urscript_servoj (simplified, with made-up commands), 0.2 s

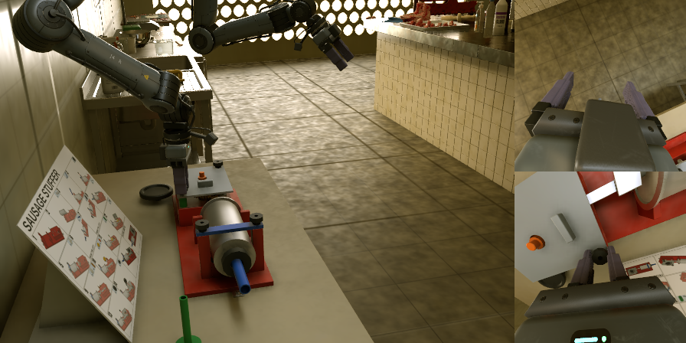R joints -18 57 -42 112 -36 -50 -105, 151 -297 120, 0 0 -100, 31 -95 0, 28. L joints -15 7 0 125 -3 -70 3, 466 275 347, 64 6 -77, -3 -99 -10, 94. Torso joints 726. Base. Camera 748 -1402 643, -31 88 -37, 95 32 -4
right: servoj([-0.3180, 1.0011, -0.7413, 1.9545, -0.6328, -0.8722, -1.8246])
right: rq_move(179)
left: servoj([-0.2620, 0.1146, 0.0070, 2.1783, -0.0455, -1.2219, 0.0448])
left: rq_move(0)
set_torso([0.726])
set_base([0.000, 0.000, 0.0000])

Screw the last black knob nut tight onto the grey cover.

right: servoj([-0.4184, 0.9430, -0.6030, 1.9527, -0.6559, -0.8947, -1.4297])
right: rq_move(149)
left: servoj([-0.2625, 0.1157, 0.0060, 2.1782, -0.0441, -1.2215, 0.0450])
